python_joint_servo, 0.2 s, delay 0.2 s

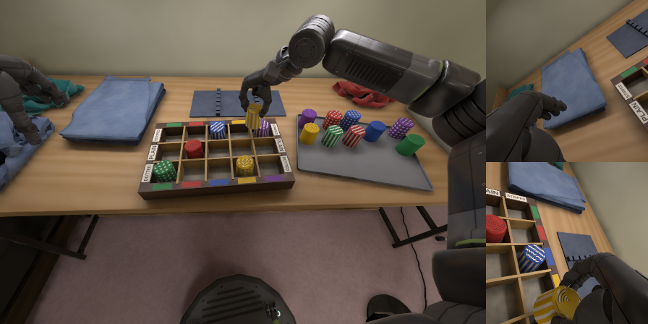R joints 108 45 -89 94 90 -61 12, 581 -145 142, 0 -1 -100, 77 64 -1, 35, tips 15 21 124, 23 70 125, 6 72 125, -10 40 64, -22 40 57. L joints 100 61 -57 113 75 -96 46, 497 285 237, 0 0 -100, -100 0 0, 96, tips 15 12 123, 21 -106 124, 4 -106 125, -13 -107 122, -28 -104 102. Torso joints 183. Base. Head -11 43. Camera 155 -16 467, 59 -14 -79, -19 -98 3
right.servo_j([1.886, 0.782, -1.554, 1.646, 1.564, -1.057, 0.203])
right.gripper.move(0.035)
right.move_thumb(0.015, 0.021, 0.124)
right.move_index(0.023, 0.070, 0.125)
right.move_middle(0.006, 0.072, 0.125)
right.move_ring(-0.010, 0.040, 0.064)
right.move_little(-0.022, 0.040, 0.057)
left.servo_j([1.742, 1.069, -0.997, 1.972, 1.301, -1.681, 0.803])
left.gripper.move(0.096)
left.move_thumb(0.015, 0.012, 0.123)
left.move_index(0.021, -0.106, 0.124)
left.move_middle(0.004, -0.106, 0.125)
left.move_ring(-0.013, -0.107, 0.122)
left.move_little(-0.028, -0.104, 0.102)
torso.move(0.183)
base.move(0.000, 0.000, 0.000)
head.move(-0.197, 0.753)

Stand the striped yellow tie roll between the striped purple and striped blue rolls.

right.servo_j([1.860, 0.659, -1.569, 1.562, 1.516, -1.023, 0.250])
right.gripper.move(0.032)
right.move_thumb(0.015, 0.022, 0.124)
right.move_middle(0.006, 0.071, 0.125)
right.move_little(-0.021, 0.040, 0.059)
left.servo_j([1.741, 1.070, -0.997, 1.974, 1.302, -1.680, 0.804])
